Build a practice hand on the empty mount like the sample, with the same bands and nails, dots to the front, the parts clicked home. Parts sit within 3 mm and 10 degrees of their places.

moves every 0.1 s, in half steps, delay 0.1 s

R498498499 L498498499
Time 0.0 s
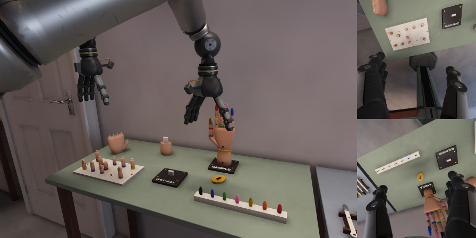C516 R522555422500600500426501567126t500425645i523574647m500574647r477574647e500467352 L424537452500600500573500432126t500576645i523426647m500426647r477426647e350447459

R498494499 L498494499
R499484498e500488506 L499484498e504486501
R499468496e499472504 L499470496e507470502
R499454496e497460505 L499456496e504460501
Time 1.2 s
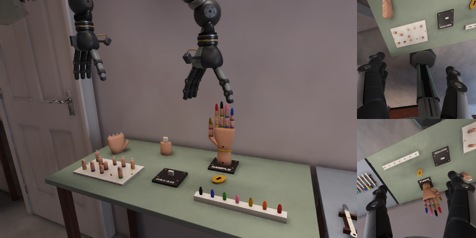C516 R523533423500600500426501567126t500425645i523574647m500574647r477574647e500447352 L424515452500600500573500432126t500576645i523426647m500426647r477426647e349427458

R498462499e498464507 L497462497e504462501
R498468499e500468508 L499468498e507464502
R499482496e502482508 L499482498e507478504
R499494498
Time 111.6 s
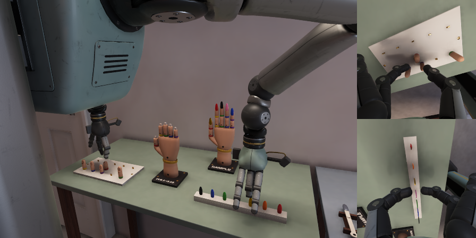C516 R550603396496600492457492410016t500482629i523603629m500516631r477603629e586485353 L418598469500600500562500422029t500524645i523397629m500477647r477397629e358481468

L499518498500474500500
L499528498500462500500
L499534498500458500500
L498538499500474500500
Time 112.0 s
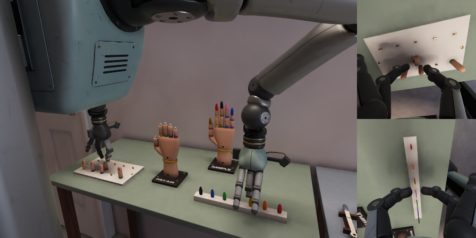C516 R550603396496600492457492410016t500482629i523603629m500516631r477603629e586485353 L418604469500600500580500440029t500524645i523397629m500477647r477397629e360485469

L499538498502492499500t500498500m500502500
L499530498t500495500m500505500
L499520498
L498510499t500495500m500505500
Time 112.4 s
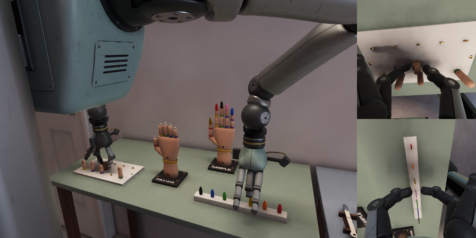C516 R550603396496600492457492410016t500482629i523603629m500516631r477603629e586485353 L418611469500600500582500443024t500521645i523397629m500480647r477397629e361489469

Lt500495500m500505500
Lt500495500m500505500
Lt500495500m500505500
Lt500493497i500501501m500511495r500501501
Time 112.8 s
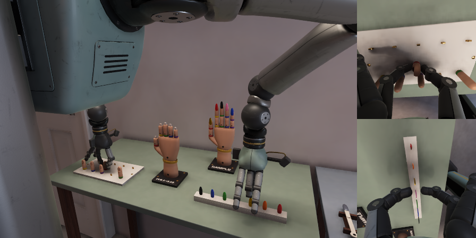C516 R550603395496600492457492410016t500482629i523603629m500516631r477603629e586485353 L418612469500600500582500443015t500517645i523397629m500484647r477397629e362490469

Lt500480490i500505505m500532482r500505504
Lt500468480i500506505m500546465r500506505
Lt500466477i500506505m500548461r500506505
L499498498t500466478i500506505m500548461r500506505
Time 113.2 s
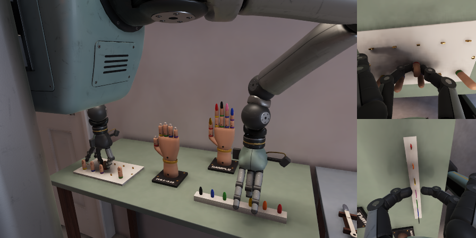C516 R550603396496600492457492410016t500482629i523603629m500516631r477603629e586485353 L418612469500600500582500443011t500514644i523402633m500486646r477402633e362490469

Lt500467479i500506505m500549461r500506505
L499496498t500468480i500507505r500507505
L499484498
L503470497500498500500
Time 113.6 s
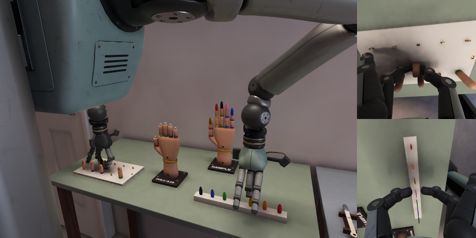C516 R550603396496600492457492410016t500482629i523603629m500516631r477603629e586485353 L418611469500600500582500443010t500514643i523409639m500486646r477409639e362489469

L519456495500492500500i500503502r500504502
L537448492500484500500i500504502r500504502
L559442488500462500500r500504502e538478518
L572436484500438500500r500505502e556478522
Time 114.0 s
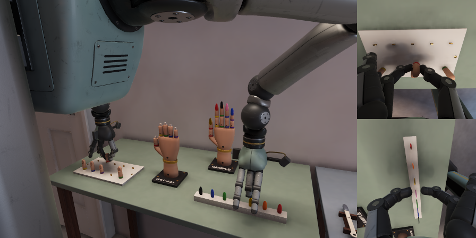C516 R550603396496600492457492410016t500482629i523603629m500516631r477603629e586485353 L426599467501600500590499456010t500514643i523415642m500486646r477415642e365485471

L578434483500426500500i500504502r500505502
L578436483500422500500i500504502r500505502
L578438483500422500500
L578440483500422500500i500503501r500503501
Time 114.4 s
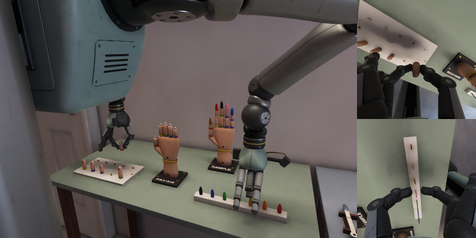C516 R550603395496600492457492410016t500482629i523603629m500516631r477603629e586485354 L441587464501600501600499505010t500514643i523418643m500486646r477420644e374482474

L582438481500420500500e587466513
Re499500504 L582440481500422500500i500503501e594440509
L583442483502422499500e596442501
L580444482500426500500e588444494
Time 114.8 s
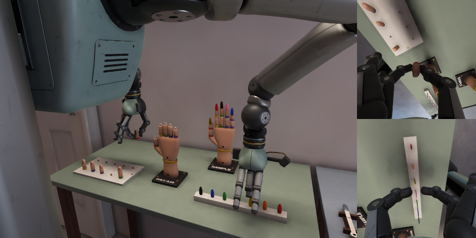C516 R550603396496600492457492410016t500482629i523603629m500516631r477603629e586484354 L459574460500600501580499560010t500514643i523421644m500486646r477423645e392474476

L570452485500446500500e576454489
L559464488500468500500e563464489
L537490490500486500500e543480492
L517508495e528490494
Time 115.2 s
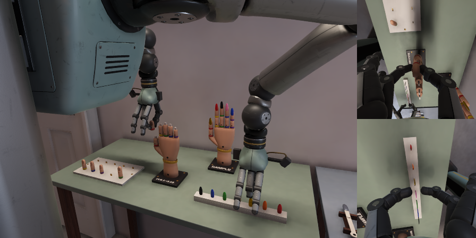C516 R550603395496600493457492410016t500482629i523603629m500516631r477603629e586484354 L475565457499600501555500584010t500514643i523422645m500486646r477423645e411463474

L506512498e515500496
L500502500
hold
hold
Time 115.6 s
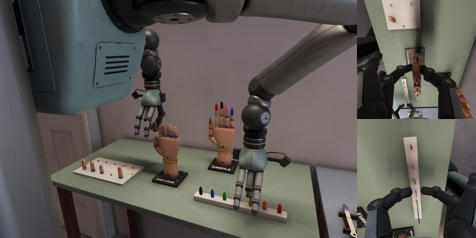C516 R550603395496600492457492410016t500482629i523603629m500516631r477603629e586485353 L476567457499600501555499584010t500514643i523422645m500486646r477423645e413462473

hold
hold
L496500499
hold
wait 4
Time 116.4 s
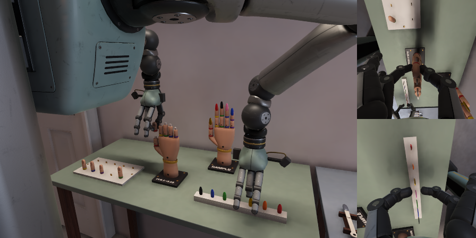C516 R550603395496600492457492410016t500482629i523603629m500516631r477603629e586485353 L476567456499600501555499584010t500514643i523422645m500486646r477423645e412462473

hold
L496504501498498501500
L496512501494500502500
L496520501492500502500
L498524501494500502500
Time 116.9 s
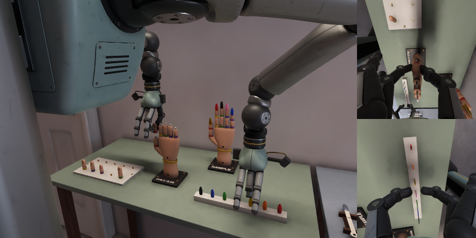C516 R550603395496600492457492410016t500482629i523603629m500516631r477603629e586485353 L476569457499600498555502584010t500514643i523422645m500486646r477423645e412464473

L498520501496500501500
L498514499
L498506499
Lt500469481m500549460
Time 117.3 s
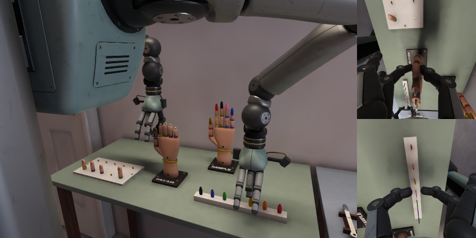C516 R550603395496600492457492410016t500482629i523603629m500516631r477603629e586485353 L476573457498600496554505584010t500514643i523422645m500486646r477423645e413467474

hold
hold
L496504499
L496510499
L498514499
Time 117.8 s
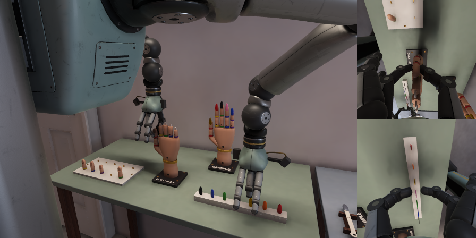C516 R550603395496600492457492410016t500482629i523603629m500516631r477603629e586485353 L476574457498600496554505584010t500514643i523422645m500486646r477423645e413468474

L498518499
L498522499
L496524499t500468479m500549462
hold
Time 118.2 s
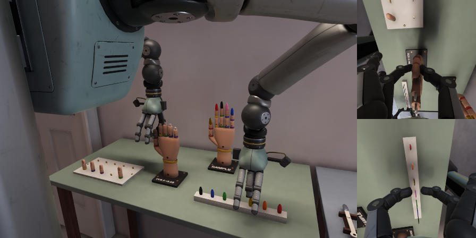C516 R550603395496600493457492410016t500482629i523603629m500516631r477603629e586485353 L476575457498600496554504584010t500513643i523422645m500486645r477423645e414468474

hold
hold
hold
L495512497
L495504497
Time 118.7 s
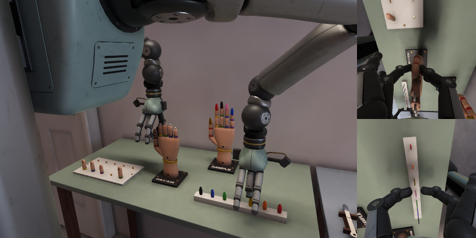C516 R550603395496600493457492410016t500482629i523603629m500516631r477603629e586485354 L476575457498600496554505584010t500512642i523422645m500485645r477423645e414469474

L496498499
L496494499
L495494497
hold
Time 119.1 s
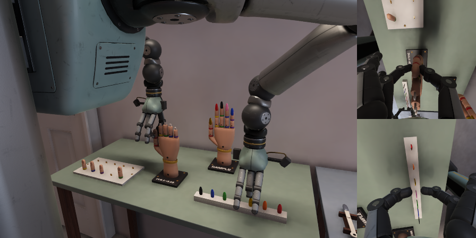C516 R550603396496600492457492410016t500482629i523603629m500516631r477603629e586485353 L476575457497600495554505584010t500513642i523422645m500485646r477423645e413468474

L498494499
hold
R498500499 Lt500475487m500540475
R498512499 Lt500491497m500516494
R498524499t500502500m500498500 Lt500499500m500501500
